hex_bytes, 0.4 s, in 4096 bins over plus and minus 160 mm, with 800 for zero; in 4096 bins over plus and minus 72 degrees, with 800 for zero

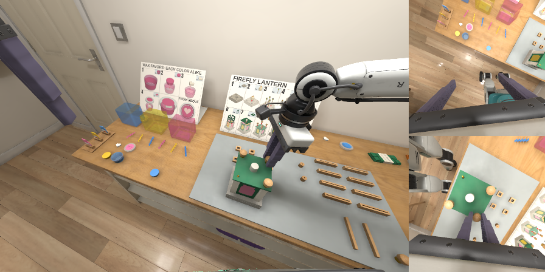R 213 375 258, 0 100 -1, 4 0 100, 24. L -300 139 169, 0 100 0, 98 0 22, 128. Base. Camera 542, 0 72 70, 100 0 0

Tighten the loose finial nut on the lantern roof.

7FF7F78007F7800806B2C800800800800800800000800800800
